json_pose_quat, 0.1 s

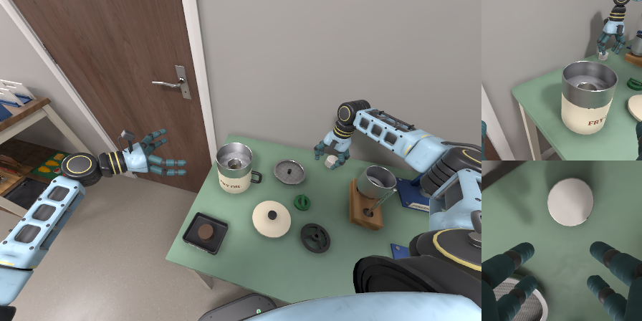R 479 -510 71, 0 2 -100, -90 -44 0, 50, tips 18 -33 131, 19 34 131, -19 33 131, -19 -33 131. L 569 36 219, 25 -94 -25, -97 -26 1, 112, tips 19 80 122, 19 -79 122, -19 -80 122, -19 80 122. Base. Head -19 49. Camera 127 -27 636, 62 -21 -76, -32 -95 0
{"right": {"position": [0.479, -0.510, 0.071], "rotation": [0.006, -0.848, 0.530, 0.006], "gripper": 0.050, "thumb": [0.018, -0.033, 0.131], "index": [0.019, 0.034, 0.131], "middle": [-0.019, 0.033, 0.131], "ring": [-0.019, -0.033, 0.131]}, "left": {"position": [0.569, 0.036, 0.219], "rotation": [0.374, 0.628, -0.480, 0.484], "gripper": 0.112, "thumb": [0.019, 0.080, 0.122], "index": [0.019, -0.079, 0.122], "middle": [-0.019, -0.080, 0.122], "ring": [-0.019, 0.080, 0.122]}, "base": [0.000, 0.000, 0.000], "head": [-0.330, 0.859]}

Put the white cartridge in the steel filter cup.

{"right": {"position": [0.490, -0.558, 0.068], "rotation": [0.004, -0.766, 0.643, 0.001], "middle": [-0.019, 0.034, 0.131]}, "left": {"rotation": [0.375, 0.628, -0.480, 0.484], "middle": [-0.019, -0.079, 0.122], "ring": [-0.019, 0.079, 0.123]}}
